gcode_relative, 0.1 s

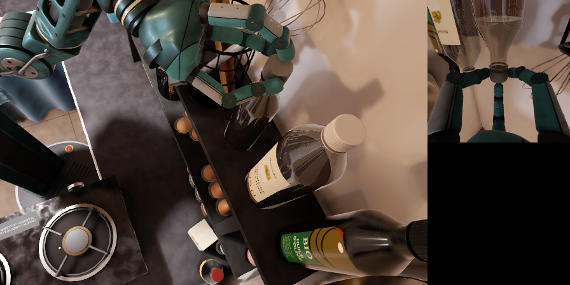R 792 120 835, 99 13 -1, -11 86 50, 29, tips 0 -26 151, 22 13 152, -15 9 149. Camera 762 -108 1093, -1 38 -93, 93 35 13

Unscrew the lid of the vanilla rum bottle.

G91 G1 X0.1 Y-0.4 Z-0.4 A0.0 B0.1 C5.1 S13.4
M100 (thumb) 0.0 1.3 0.2
M100 (index) -1.5 -1.0 -0.6
M100 (middle) 1.4 -0.3 -0.5
